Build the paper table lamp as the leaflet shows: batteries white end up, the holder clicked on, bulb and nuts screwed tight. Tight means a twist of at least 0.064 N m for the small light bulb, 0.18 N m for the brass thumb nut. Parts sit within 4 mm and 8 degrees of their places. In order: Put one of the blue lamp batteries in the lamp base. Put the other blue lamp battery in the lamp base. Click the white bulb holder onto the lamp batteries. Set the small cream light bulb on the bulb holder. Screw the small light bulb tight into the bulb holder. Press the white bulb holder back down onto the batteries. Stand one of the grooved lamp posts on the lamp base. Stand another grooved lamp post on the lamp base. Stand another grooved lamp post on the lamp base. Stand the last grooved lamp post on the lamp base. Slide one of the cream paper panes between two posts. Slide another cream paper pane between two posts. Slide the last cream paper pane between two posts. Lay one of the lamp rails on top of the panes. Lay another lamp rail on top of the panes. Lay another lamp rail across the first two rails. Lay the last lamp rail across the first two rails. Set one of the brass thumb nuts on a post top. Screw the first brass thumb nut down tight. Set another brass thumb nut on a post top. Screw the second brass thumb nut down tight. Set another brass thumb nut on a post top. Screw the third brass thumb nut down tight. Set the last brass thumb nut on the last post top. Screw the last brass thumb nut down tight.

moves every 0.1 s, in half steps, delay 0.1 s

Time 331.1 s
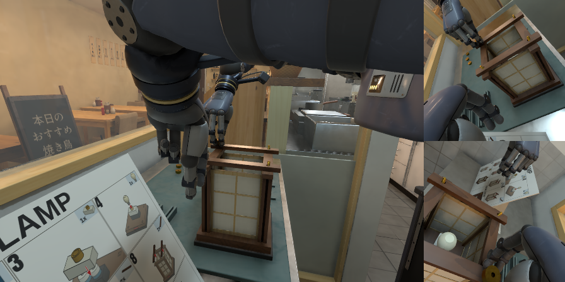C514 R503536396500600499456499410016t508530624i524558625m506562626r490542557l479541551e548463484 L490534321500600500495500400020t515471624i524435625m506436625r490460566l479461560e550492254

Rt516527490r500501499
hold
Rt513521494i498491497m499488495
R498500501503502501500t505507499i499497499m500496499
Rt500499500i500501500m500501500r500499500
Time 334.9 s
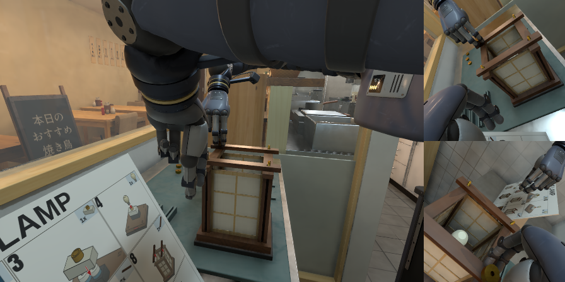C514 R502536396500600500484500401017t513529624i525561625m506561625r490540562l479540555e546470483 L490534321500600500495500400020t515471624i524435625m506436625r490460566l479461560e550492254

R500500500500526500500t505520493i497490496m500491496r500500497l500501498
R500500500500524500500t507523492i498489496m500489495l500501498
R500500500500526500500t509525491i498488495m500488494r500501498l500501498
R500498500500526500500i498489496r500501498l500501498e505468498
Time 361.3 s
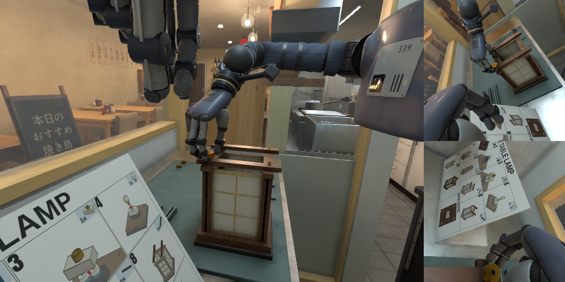C514 R495535364500600501437501422030t515525624i524570626m506569626r490540566l479539560e531472459 L488499286500600500495500400020t515471624i524435625m506436625r490460566l479461560e555478249

R498500501497432499500
R498500501499430498500
R498500501500426500500e491570475
R499500498500422500500e492580462
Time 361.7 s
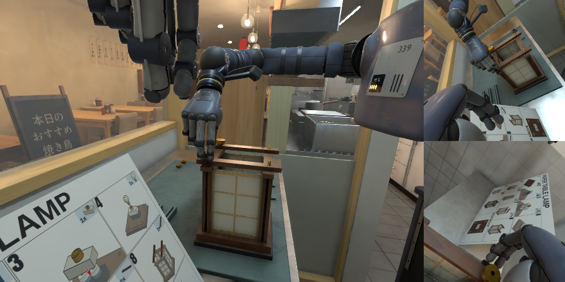C514 R495534364500600501486501401030t515525624i524570626m506569626r490540566l479539560e531478460 L488499286500600500495500400020t515471624i524435625m506436625r490460566l479461560e555478249

R500502500500412500500
R500500500500404500500
R502500499500400500500e479498404
R501500497501398502500e480478391
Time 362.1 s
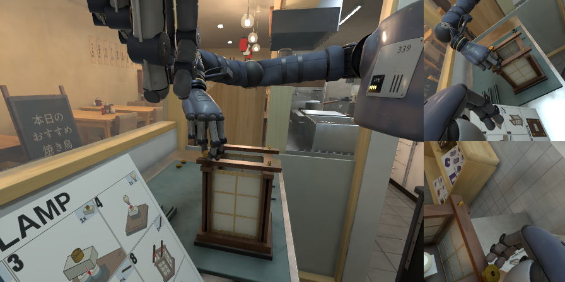C514 R495535365500600500551500414030t515525624i524570626m506569626r490540566l479539560e528490447 L488499287500600500495500400020t515471624i524435625m506436625r490460566l479461560e554478249

R499500498501398502500e487468383
R500498500501398502500e494462378
R498498501501398502500
R499498503503402503500e517478390
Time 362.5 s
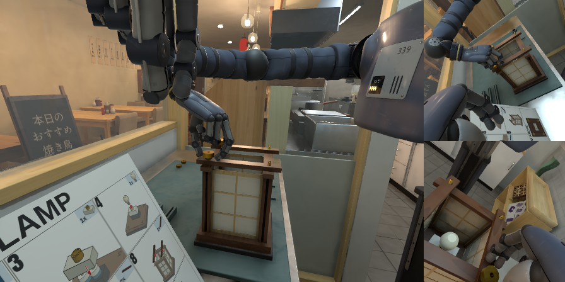C514 R495535364500600498597499475030t515525624i524570626m506569626r490540566l479539560e526484423 L488499286500600500495500400020t515471624i524435625m506436625r490460566l479461560e554478250

R501500502503416503500
R500500500503436503500
R499498503503464503500
R497498503
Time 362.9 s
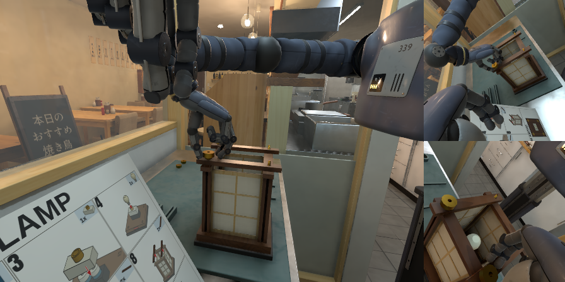C514 R495535364500600499595500531030t515525624i524570626m506569626r490540566l479539560e529479405 L488499286500600500495500400020t515471624i524435625m506436625r490460566l479461560e555478249

hold
Re503488492
R500500500500500500500
hold
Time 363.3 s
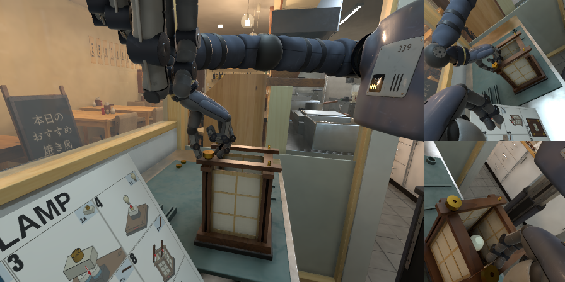C514 R495535364500600500594500533030t515525624i524570626m506569626r490540566l479539560e530478403 L488499286500600500495500400020t515471624i524435625m506436625r490460566l479461560e555478249

Re500490500
hold
hold
Rt500505500i500494500m500494500
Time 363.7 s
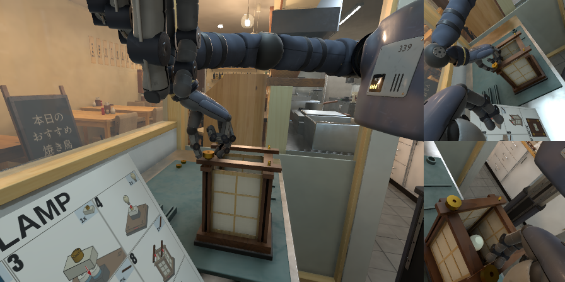C514 R495535364500600500594500533030t515525624i524570626m506569626r490540566l479539560e530477403 L488499286500600500495500400020t515471624i524435625m506436625r490460566l479461560e555478249

hold
Rt500505500i500493500m500494500
Rt500499500i500493500m500494500
Rt500501500i500497500m500499500
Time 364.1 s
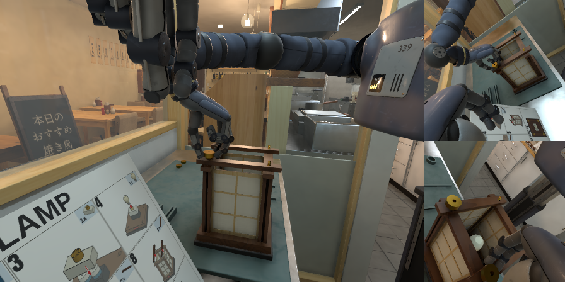C514 R495535364500600500594500533021t515528625i524563626m506564626r490540566l479539560e530477403 L488499286500600500495500400020t515471624i524435625m506436625r490460566l479461560e555478249

Rt500507498i499497498m500498498r500500499l500500499
Rt501515496i499497498m500497497r500500497l500500497
Rt501515496i499495498m500495498l501500497
R500498500500504500500t501510498i499495499m500495499r500500497
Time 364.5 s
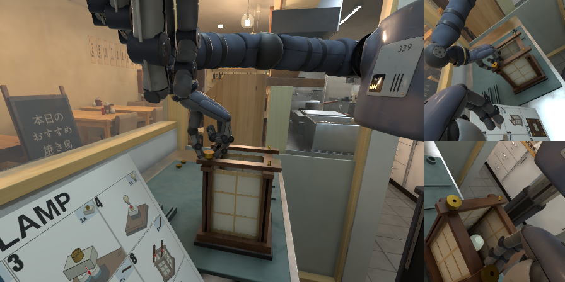C514 R495535364500600500594500533019t515529624i524562625m507563625r490540564l479539558e530477403 L488499286500600500495500400020t515471624i524435625m506436625r490460566l479461560e555478249

R503498501500518500500r500500497l501501497
R503498501500534500500m499495498
R501500502500552500500r500500497l500500498e487516545 Le500498500
R498500501500570500500r500500497l500500498 Le497506499
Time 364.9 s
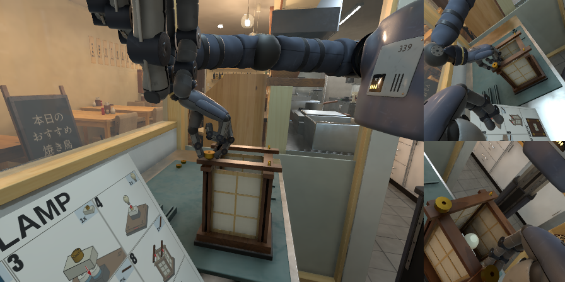C514 R495535364500600500599500515019t514529624i524562626m506563626r490540561l479540555e529477406 L488499286500600500495500400020t515471624i524435625m506436625r490460566l479461560e555478249

R498500501500586500500
R500500500498598501500t502512497m500495498r500501497l500501498
R501498502498604501500t503513496i499495498m500494497e495500627 Le499500498
R501498502497604499500t503515496i499494498l500501499
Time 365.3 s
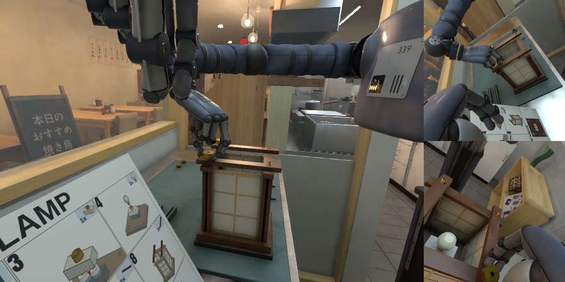C514 R495535364499600501586501449018t514529624i523562626m506563625r491541558l479540552e526480425 L488499286500600500495500400020t515471624i524435625m506436625r490460566l479461560e554478250

R500500500497604499500m500493497r499501499l500501499e514486614
R500498500498604501500t502514496
R500498500498598501500r499501499l500501499e522452580
R502498499498592501500
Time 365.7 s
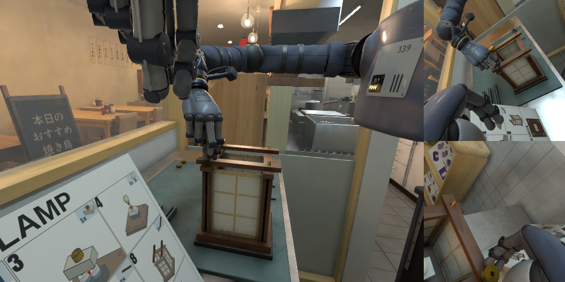C514 R495535364500600501525501403018t515530624i524562625m507563625r490542556l478541551e528477449 L488499286500600500495500400020t515471624i524435625m506436625r490460566l479461560e554478250

R502498499498578501500
R502498499498562501500
R500498500500556500500t502512497m499494498r500501500e512418482
R500498500500554500500t502509498i499496499m499495499
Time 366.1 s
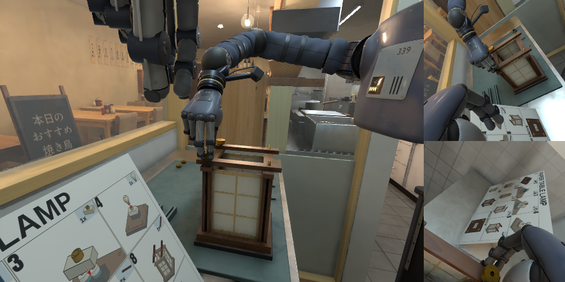C514 R495535364500600500470500405018t515530624i524562625m507563625r490542556l478542551e532463456 L488499286500600500495500400020t515471624i524435625m506436625r490460566l479461560e554479250

R500498500500552500500e513424459
R502500499500550500500m500495498e507460473
R500500500499548498500t502511497i500495498e499496492
R500500500499548498500e493522503
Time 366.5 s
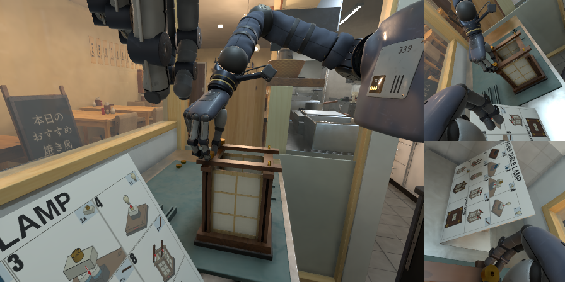C514 R495535364500600500436500423018t515529624i523562626m506563625r490543556l478542551e534448449 L488499286500600500495500400020t515471624i524435625m506436625r490460566l479461560e554479250

R498500501500564500500t502510497e484546503
R498500501500588500500t502510497
R500500500500602500500t502512497i499495499m500494498
R501498497503604501500t502513496i499494498
